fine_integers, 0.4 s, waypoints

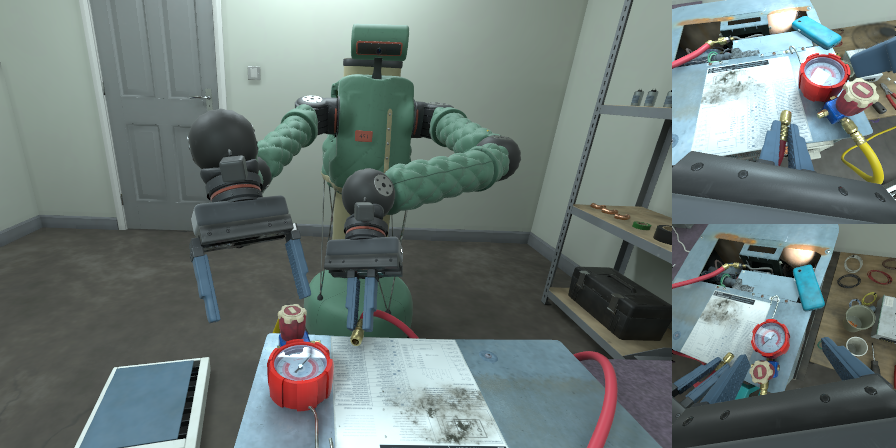R 1172 -256 102, 53 30 -79, 49 -87 0, 100. L 1115 -128 34, 72 -8 -69, -30 -93 -21, 12. Camera 1543 -184 336, -94 3 -34, 2 100 4
117151,-25580,10185,-27304,-7221,-9379,10003,111505,-12816,3361,-27646,5672,-11989,1156

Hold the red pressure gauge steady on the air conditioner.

117283,-25228,10072,-27424,-7138,-9295,10003,111232,-13055,3370,-26920,10423,-11605,17
